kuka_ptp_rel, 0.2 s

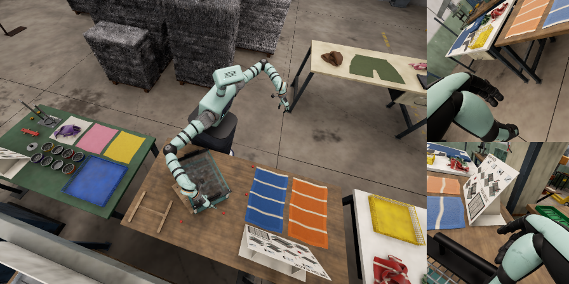R joints -36 74 45 85 124 -62 21, 343 -645 1002, 26 40 -88, 88 -48 4, 59, tips 3 -11 102, 18 88 105, 4 35 94. L joints 65 93 -51 122 98 -67 54, 473 292 1051, 0 0 -100, -96 28 0, 40, tips 13 -13 105, 18 -66 105, 4 -65 105. Torso joints 253. Base. Camera 462 -874 2125, -25 47 -85, 86 51 2

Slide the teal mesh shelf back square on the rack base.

R: PTP_REL {A1 -0.41, A2 0.40, A3 0.85, A4 -0.04, A5 0.39, A6 -0.59, A7 0.50}
L: GRIP(40.5)
